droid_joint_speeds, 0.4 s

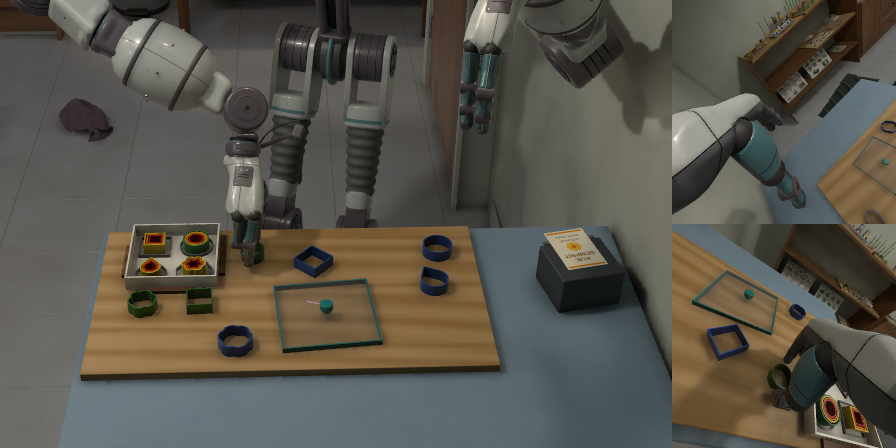R joints 93 28 -119 113 -155 65 -77, 581 25 825, 1 1 -100, 99 17 1, 35, tips 21 20 153, 22 96 155, 8 54 93. L joints 66 48 -12 101 51 -103 17, 714 441 1279, 0 0 -100, -100 0 0, 119, tips 21 13 152, 30 -130 154, 6 -130 154. Torso joints 540. Base. Camera 2160 613 2077, -79 -21 -58, -27 96 1

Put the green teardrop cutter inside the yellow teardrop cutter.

[0.00, 0.00, 0.00, 0.00, 0.00, 0.00, 0.00, 0.80, 0.000, 0.016, 0.000, 0.003, -0.019, 0.000, 0.000, 0.000, 0.000, 0.00, 0.00, 0.00, 0.00, 0.00, 0.00, 0.00, 0.00, 0.000, 0.000, 0.000, 0.000, 0.000, 0.000, 0.000, 0.000, 0.000, 0.000, 0.000, 0.000, 0.000]
